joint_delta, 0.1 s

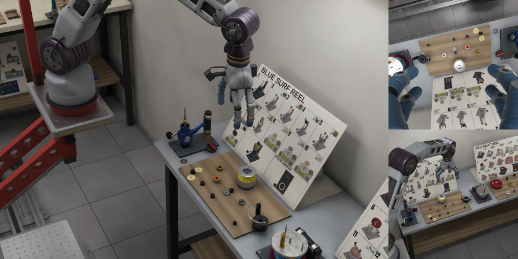R joints 58 30 85 0 65 -138, 562 -513 309, 0 0 -100, 19 98 0, 107, tips 18 -61 147, 18 61 147, -18 61 147, -18 -61 147. Torso joints 481. Base. Camera -119 -1538 1105, 39 72 -58, 88 -47 1

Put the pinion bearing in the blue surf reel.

R501522502500477559485t500506500i500489500m500489500r500511500
